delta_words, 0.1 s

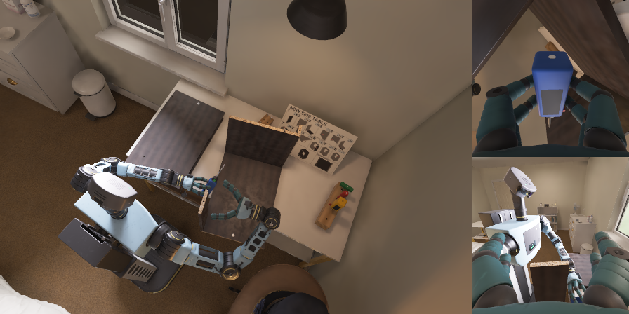R 32 1192 336, -95 0 32, 32 1 95, 112, tips 18 -73 127, 19 73 127, -19 73 127, -19 -73 127. L -21 1567 506, 97 13 -19, 5 69 72, 34, tips 19 26 130, 19 -24 130, -19 -25 130, -19 26 131. Base. Camera 2448, 7 91 40, 100 -8 0

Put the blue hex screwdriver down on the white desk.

R right 0t500499499i500500500m500500500r500500500 L right 23 down 5 away 15 tipnear 6 ccw 1 tipleft 11 close 15t500460478i500553458m500553457r500445458 B500500500
